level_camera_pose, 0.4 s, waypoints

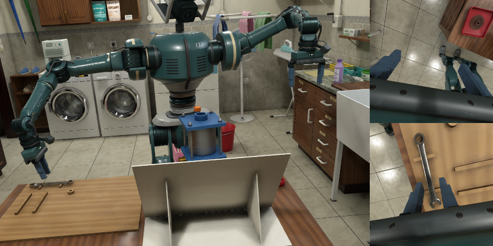R -582 574 1156, 20 98 1, 5 -1 -100, 30. L 449 295 1259, 0 100 0, -97 0 -22, 110. Base. Camera 1463, -2 33 95, 100 6 0
R354644539520598501505499400030 L612574565500600500403500478110 B500500500

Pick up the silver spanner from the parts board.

R354646539521598501505499400030
